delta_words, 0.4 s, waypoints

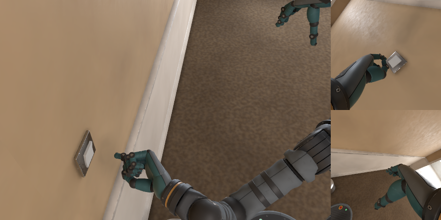R 366 481 723, 0 100 0, -57 0 82, 96, tips 15 -12 123, 21 106 124, 4 106 125, -13 107 122, -28 104 102. L -124 577 328, -100 -3 4, -3 -16 -99, 0, tips 32 -78 94, 29 -110 122, 5 -40 64, -10 -37 59, -22 -38 54. Camera 1857, -1 75 66, 100 1 0

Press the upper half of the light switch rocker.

R right 0 L left 12 away 2t500500500i500499500m500500500r500500500l500500500
